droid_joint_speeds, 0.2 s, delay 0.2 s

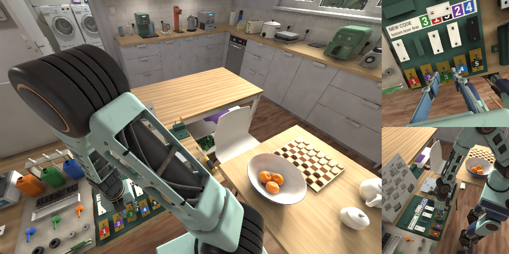R joints -44 37 -1 126 3 17 34, 305 262 66, -1 0 -100, 12 -99 0, 35. Torso joints 430. Base. Camera -3 104 771, 67 -27 -69, -37 -93 0

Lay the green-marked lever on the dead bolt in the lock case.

[0.55, -0.23, 0.03, 0.31, -0.08, -0.09, -0.45, 1.00, 0.000, 0.000, 0.000, 0.00]
